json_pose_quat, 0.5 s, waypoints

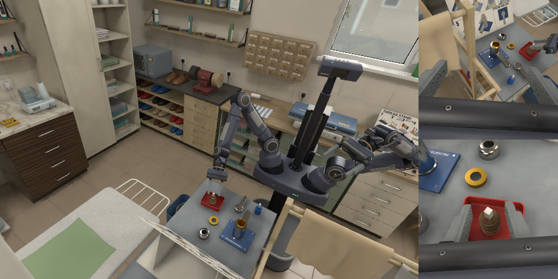R 523 -321 77, 75 27 -61, 34 -94 0, 45. L 392 138 428, 65 -54 -53, -64 -77 0, 110. Base. Camera 1275 0 993, -73 -37 -58, -51 86 9
{"right": {"position": [0.523, -0.321, 0.077], "rotation": [0.076, -0.883, -0.156, -0.435], "gripper": 0.045}, "left": {"position": [0.392, 0.138, 0.428], "rotation": [0.165, 0.822, -0.298, 0.456], "gripper": 0.110}, "base": [0.000, 0.000, 0.000]}

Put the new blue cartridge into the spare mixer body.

{"right": {"position": [0.524, -0.270, 0.118], "rotation": [0.075, -0.893, -0.174, -0.409]}, "left": {"position": [0.391, 0.139, 0.428], "rotation": [0.166, 0.822, -0.297, 0.456]}}
